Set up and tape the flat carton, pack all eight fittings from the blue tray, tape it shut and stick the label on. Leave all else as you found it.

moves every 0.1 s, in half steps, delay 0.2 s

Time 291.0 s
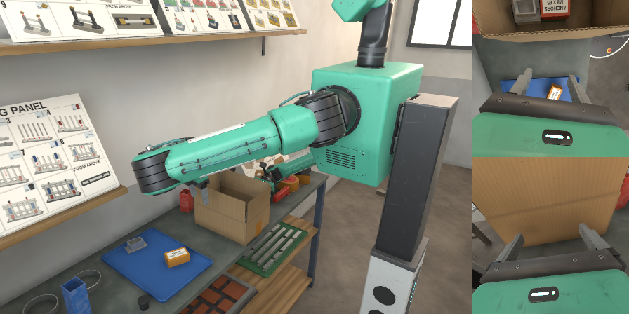C522 R515685576440521422421499561110e627626605 L466656521515598511562499422070e453580426

L455558420505514493500
L455558420506514492500
L455560420505514491500
L458556426505514493500
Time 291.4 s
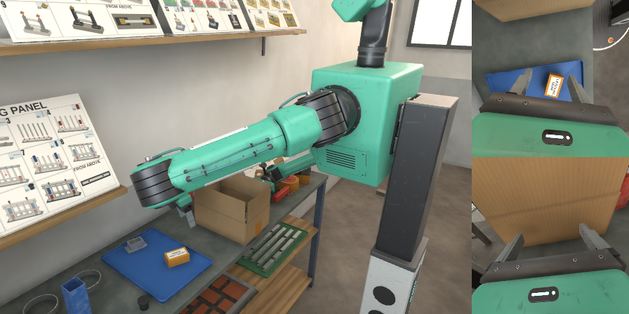C522 R515685576440521422421499561110e627626605 L456668505522597513554500416070e456581413

L475534453
L493510482502502499500
hold
hold
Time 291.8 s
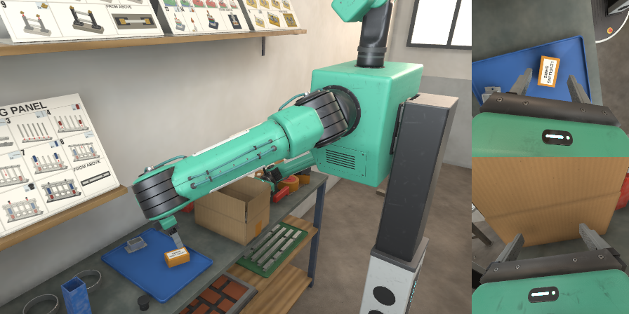C522 R515685576440521423421499561110e627626605 L448678493527595515547500412070e459583405

hold
hold
L501526502
L503552503
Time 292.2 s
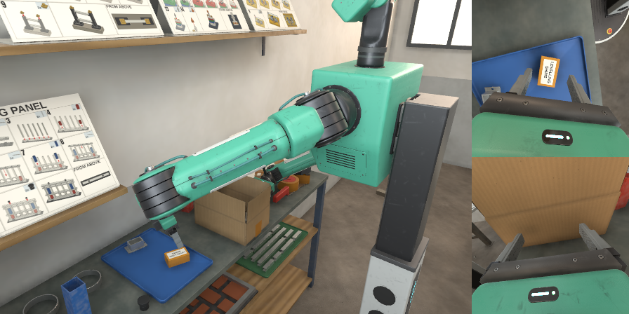C522 R515685576440521422421499561110e627626605 L448678493527595515547500412070e459583405

L503562503500498500500
L503554503e500524526
L503548500
L503540500
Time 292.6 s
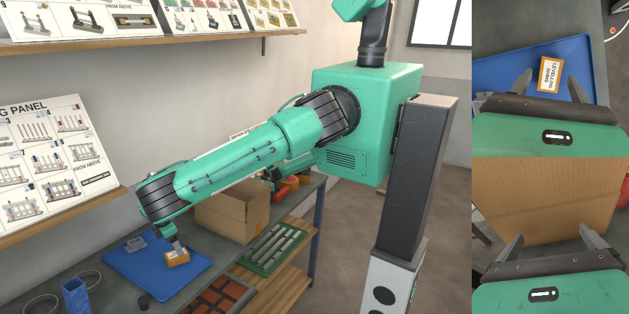C522 R515685576440521422421499561110e627626605 L448688494527595515548500412070e460588409

L502524499
hold
hold
L504498499498500501474
